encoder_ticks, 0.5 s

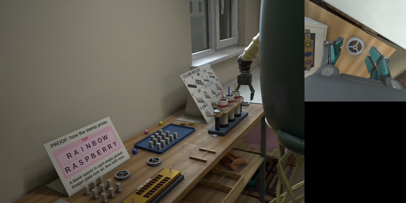R joints 98 47 23 57 140 48 -131, 787 -710 53, -1 1 -100, -90 -44 0, 74. Torso joints 805. Camera -252 756 558, 78 -56 -27, -60 -79 -8
3162,2586,2307,2691,3640,2592,557,74,805

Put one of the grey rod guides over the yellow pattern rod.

3120,2576,2325,2669,3641,2573,557,69,805
